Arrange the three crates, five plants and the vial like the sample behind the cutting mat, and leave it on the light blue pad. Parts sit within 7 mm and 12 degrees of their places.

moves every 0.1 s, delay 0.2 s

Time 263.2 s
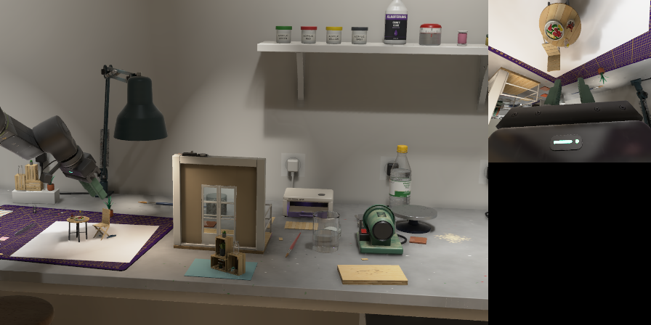C512 R407630735540581542427501568032e355540634

R482519535503500498500
R484518532503500498500
R488516526502500498500
R492514522502500499500
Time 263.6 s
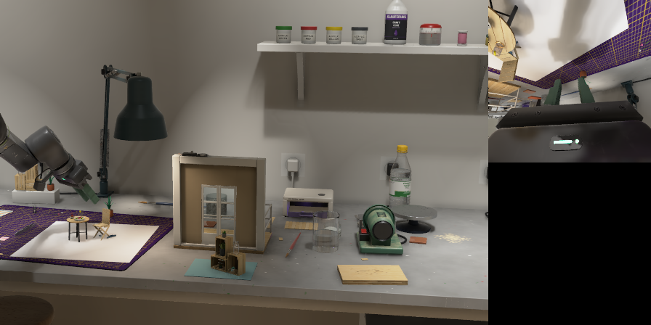C512 R398640754543579545428500569032e353547650

R497512517502500499500
R502511513
R505509510
R507508508
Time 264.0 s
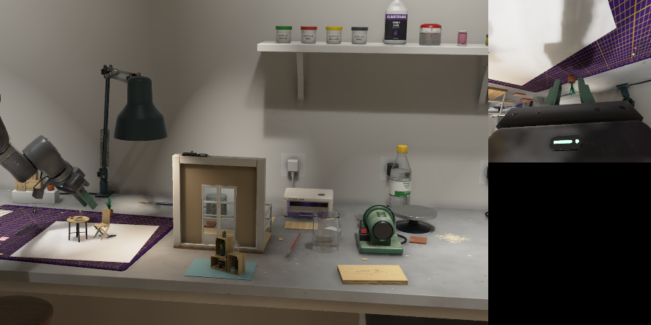C512 R395646763544577546428500569032e352553659

R507506506
R506504504
R503502502
R501501501
